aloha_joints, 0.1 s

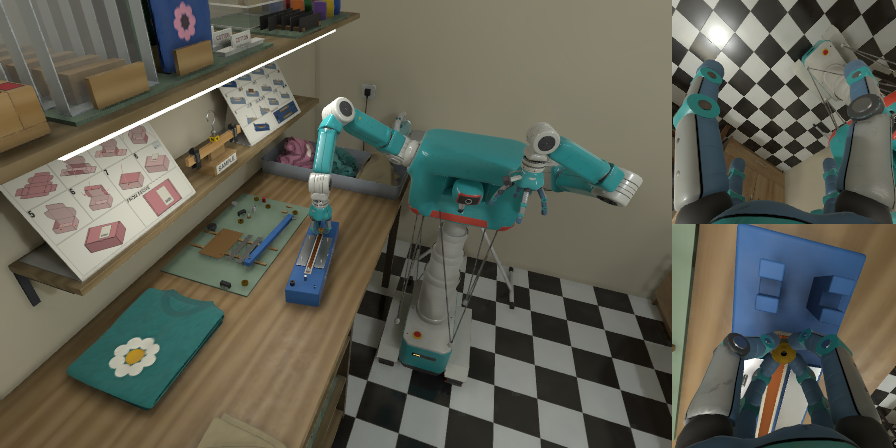R joints -45 138 22 97 -50 62 125, 381 -485 906, -13 -1 -99, 42 90 -7, 16, tips 0 -15 123, 15 0 123, 0 15 123, -15 0 122. L joints 106 47 -52 94 -66 115 -11, 399 131 1164, 1 0 -100, 0 -100 0, 126, tips 0 73 123, 73 0 123, 0 -73 123, -73 0 123. Torso joints 383. Base. Camera 1490 -102 1773, -78 -23 -58, -31 95 4
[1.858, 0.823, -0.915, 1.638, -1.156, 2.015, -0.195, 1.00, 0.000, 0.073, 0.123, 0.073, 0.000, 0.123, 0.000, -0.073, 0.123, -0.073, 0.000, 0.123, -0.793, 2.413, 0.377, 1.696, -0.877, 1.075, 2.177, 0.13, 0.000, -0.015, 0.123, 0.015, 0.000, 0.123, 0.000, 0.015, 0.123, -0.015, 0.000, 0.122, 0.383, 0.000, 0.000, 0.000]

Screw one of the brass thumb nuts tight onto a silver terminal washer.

[1.857, 0.824, -0.915, 1.640, -1.156, 2.014, -0.193, 1.00, 0.000, 0.073, 0.123, 0.073, 0.000, 0.123, 0.000, -0.073, 0.123, -0.073, 0.000, 0.123, -0.803, 2.388, 0.422, 1.696, -0.904, 1.112, 2.288, 0.14, 0.000, -0.016, 0.123, 0.017, 0.000, 0.123, 0.000, 0.017, 0.123, -0.017, 0.000, 0.122, 0.384, 0.000, 0.000, 0.000]
